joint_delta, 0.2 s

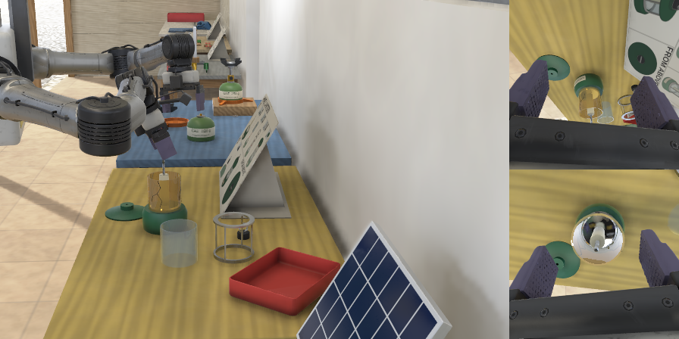R joints 81 55 -81 135 66 -89 -105, 430 -204 214, 38 3 -93, 8 -100 0, 94. L joints 82 28 -72 100 86 -97 131, 525 70 258, 4 -15 -99, 86 -49 11, 94. Torso joints 372. Base. Camera 231 -1813 643, 25 92 -29, 97 -26 1

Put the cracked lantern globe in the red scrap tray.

R458500475495442526503500 B500500500
